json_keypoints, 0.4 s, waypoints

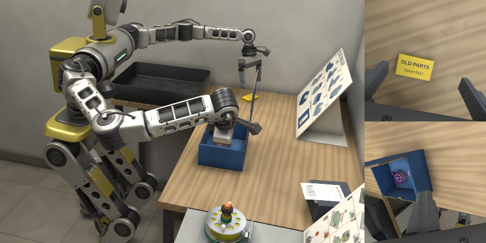R 529 -242 197, 0 57 -82, 0 -82 -57, 0. L 549 476 99, 18 -13 -98, -56 -83 1, 103. Base. Camera 625 -1218 775, -20 86 -47, 97 24 3
{"right": {"points": [528.8, -310.5, 295.4, 529.3, -233.3, 203.0, 529.2, -249.7, 191.5]}, "left": {"points": [527.8, 491.0, 215.9, 515.1, 424.3, 99.3, 583.7, 526.9, 98.5]}, "base": [0.0, 0.0, 0.000]}

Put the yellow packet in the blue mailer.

{"right": {"points": [528.9, -310.5, 295.4, 529.3, -233.3, 202.9, 529.2, -249.7, 191.4]}, "left": {"points": [528.8, 509.9, 190.0, 515.9, 443.9, 73.0, 585.2, 546.0, 72.9]}}
